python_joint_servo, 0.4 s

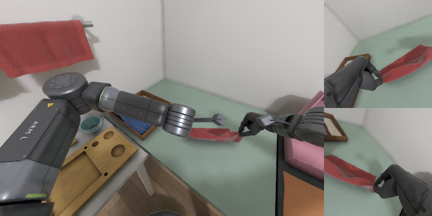R joints 108 70 -95 124 65 -59 60, 497 -242 878, 5 16 -99, 100 8 6, 0, tips 14 38 124, 17 52 126, 7 45 63, -10 43 56, -22 42 51. L joints 110 21 -97 119 56 -86 108, 473 -13 878, 7 -13 -99, -99 -8 -6, 0, tips 15 -36 125, 17 -50 125, 7 -45 62, -10 -43 56, -22 -42 51. Torso joints 174. Base. Head 12 32. Camera 170 16 1262, 73 17 -66, 20 -98 -4
right.servo_j([1.887, 1.230, -1.665, 2.166, 1.132, -1.034, 1.041])
right.gripper.move(0.000)
right.move_thumb(0.014, 0.038, 0.124)
right.move_index(0.017, 0.052, 0.126)
right.move_middle(0.007, 0.045, 0.063)
right.move_ring(-0.010, 0.043, 0.056)
right.move_little(-0.022, 0.042, 0.051)
left.servo_j([1.925, 0.362, -1.685, 2.071, 0.970, -1.503, 1.890])
left.gripper.move(0.000)
left.move_thumb(0.015, -0.036, 0.125)
left.move_index(0.017, -0.050, 0.125)
left.move_middle(0.007, -0.045, 0.062)
left.move_ring(-0.010, -0.043, 0.056)
left.move_little(-0.022, -0.042, 0.051)
torso.move(0.174)
base.move(0.000, 0.000, 0.000)
head.move(0.202, 0.550)

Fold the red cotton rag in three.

right.servo_j([1.970, 1.234, -1.586, 2.184, 1.202, -1.121, 1.034])
right.move_thumb(0.018, 0.060, 0.115)
right.move_index(0.020, 0.031, 0.116)
right.move_middle(0.007, 0.044, 0.063)
right.move_ring(-0.010, 0.043, 0.055)
right.move_little(-0.021, 0.041, 0.052)
left.servo_j([2.010, 0.380, -1.609, 2.053, 1.044, -1.528, 1.809])
left.move_thumb(0.018, -0.061, 0.115)
left.move_index(0.021, -0.028, 0.114)
